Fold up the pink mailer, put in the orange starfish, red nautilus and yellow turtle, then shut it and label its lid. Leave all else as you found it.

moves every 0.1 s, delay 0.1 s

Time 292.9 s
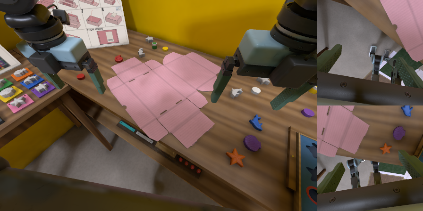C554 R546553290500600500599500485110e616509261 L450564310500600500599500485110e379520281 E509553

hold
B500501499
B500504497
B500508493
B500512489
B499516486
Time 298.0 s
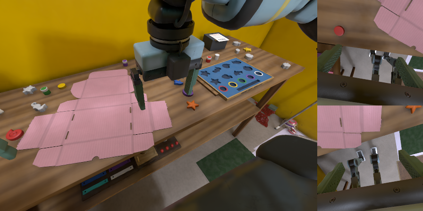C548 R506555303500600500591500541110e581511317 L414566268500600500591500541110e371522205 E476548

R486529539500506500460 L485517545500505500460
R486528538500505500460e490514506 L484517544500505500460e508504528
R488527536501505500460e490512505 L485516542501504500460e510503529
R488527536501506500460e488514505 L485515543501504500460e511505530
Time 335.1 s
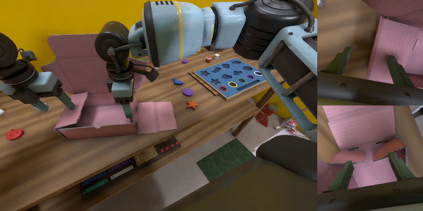C548 R477585322499600500510500400071e554521320 L422582318501599514599498510072e387527241 E476548

L509518505511500503490
L507519504510500501500
L504519504509500501490
L500520503508500501500
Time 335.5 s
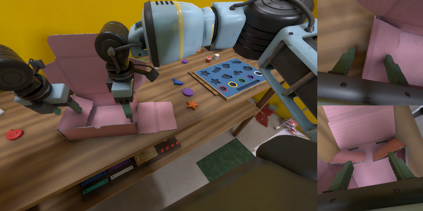C548 R477585322499600500510500400071e554521320 L426588319498596529600500510053e385529239 E476548

L495521502507500501490
L493519501e495506494
L491518501501499500488
L490514501500499501500
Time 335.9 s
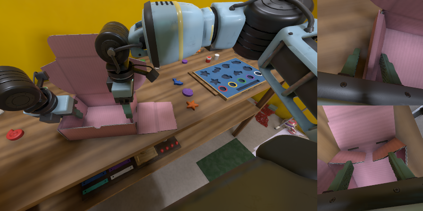C548 R477585322499600500510500400071e554521320 L426596320498593538600499509034e383533237 E476548

L486514499499499502470
L487513499
hold
hold
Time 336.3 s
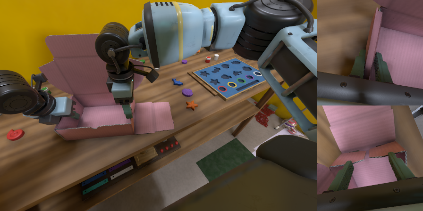C548 R477585322499600501510501400071e554521321 L424597320499592539599497510015e382535236 E476548

hold
hold
hold
R499499502 L497509502506500501510
R502488502499500499460 L498506503513499502505
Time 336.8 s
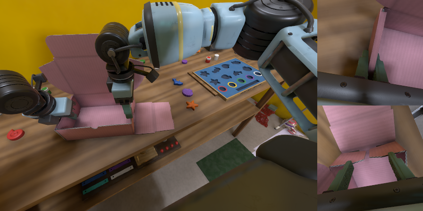C548 R477585322499600501510501400071e554521321 L423597320497592539599499510009e382534236 E476548

R515481503500500500460 L499501505518500502500
R531480503500497500460 L501497504517500502492
R539489505500481500460 L501502502510500502500
R540500506500462500463 L500509502503500501497
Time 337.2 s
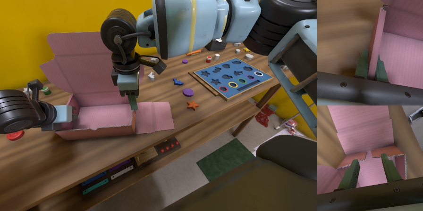C548 R484578322500600500511500401037e561518320 L423598321494582558599499511009e379538230 E476548

R539506506500453499500 L499517501
R539506506500450499500e538509498 L498521500
R537508506500449499500e537509496 L498521500e501508502
R535512506500449499500e536511495 L497521500501500501503
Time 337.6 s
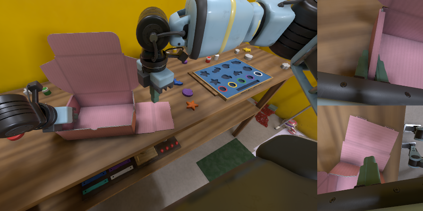C548 R501579325500600500568501427000e578522321 L423598322494580559599499510009e378539230 E476548

R530521505500450499500e528516496
R524530504499452499500e522519497
R516540503500465499500e515520499
R510544503500479499500
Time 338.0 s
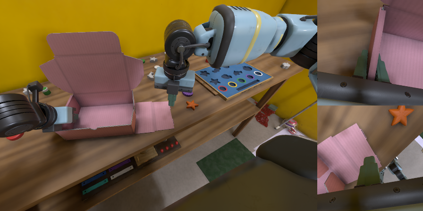C548 R514587326499600500600501491000e591528319 L423598322495581558599499510012e378538231 E476548

R503535502500490499500
R498522501
R491510501
R486504500
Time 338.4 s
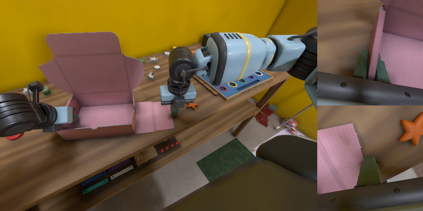C548 R517601327500600500599500511000e592535319 L423598321495581558599500510012e378538231 E476548

R485505500
hold
hold
hold
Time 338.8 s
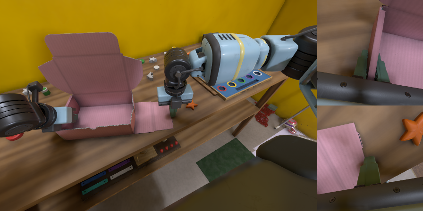C548 R515601327503600500599497511000e589534320 L422598322494581558599500510012e378538231 E476548

R491500500499499504500
R494494501499497505500
R494488501499498507500 L497519501
R492485500499499510500
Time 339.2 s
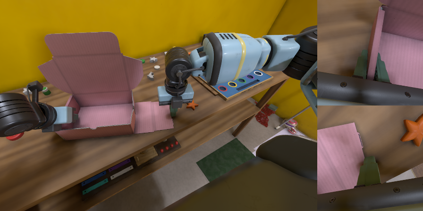C548 R516600327502600500599498513000e590534319 L423598321495582558600500510012e378538230 E476548

R489485499498500515500
R486485499498500519500
R484487498497500520500e524503490
R481490498497499520500
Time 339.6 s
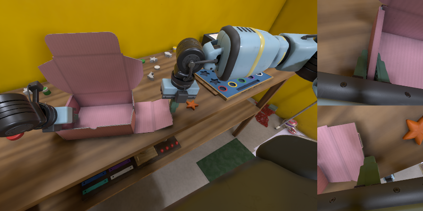C548 R514594327484599498598517513000e598535317 L423598321494581558599500510012e378538231 E476548

R479496497497499520500
R478503498497500519500
R478511499498500512500
R477515498
